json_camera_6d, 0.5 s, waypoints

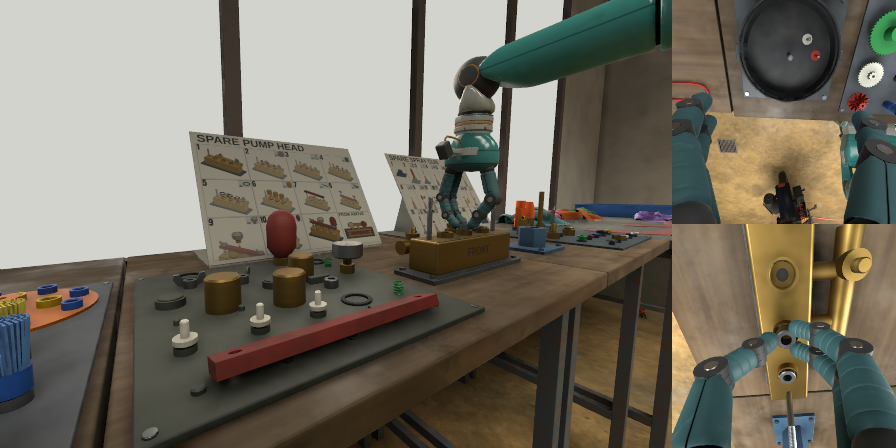R 231 -7 513, -2 99 13, -57 -12 81, 10, tips 0 -14 145, 12 13 147, -12 13 146. L -577 -55 -113, 0 100 10, 82 -6 56, 126, tips 0 75 145, 12 -74 147, -12 -74 147. Base. Head -34 6. Camera 125, 0 -99 -10
{"right": {"position": [0.231, -0.007, 0.513], "rotation": [-0.824, 0.060, -0.564, -0.567, -0.121, 0.815], "gripper": 0.010, "thumb": [0.000, -0.014, 0.145], "index": [0.012, 0.013, 0.147], "middle": [-0.012, 0.013, 0.146]}, "left": {"position": [-0.577, -0.055, -0.113], "rotation": [-0.566, -0.082, 0.820, 0.824, -0.056, 0.563], "gripper": 0.126, "thumb": [0.000, 0.075, 0.145], "index": [0.012, -0.074, 0.147], "middle": [-0.012, -0.074, 0.147]}, "base": [0.000, 0.000, 0.000], "head": [-0.601, 0.101]}

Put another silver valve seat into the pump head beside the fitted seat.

{"right": {"position": [0.230, -0.006, 0.514], "rotation": [-0.824, 0.060, -0.564, -0.567, -0.121, 0.815], "gripper": 0.016, "thumb": [0.000, -0.018, 0.145], "index": [0.012, 0.017, 0.147], "middle": [-0.012, 0.016, 0.146]}, "left": {"position": [-0.577, -0.055, -0.113], "rotation": [-0.566, -0.083, 0.820, 0.824, -0.057, 0.563], "gripper": 0.126, "thumb": [0.000, 0.075, 0.145], "index": [0.012, -0.074, 0.147], "middle": [-0.012, -0.074, 0.147]}, "base": [0.000, 0.000, 0.000], "head": [-0.601, 0.101]}
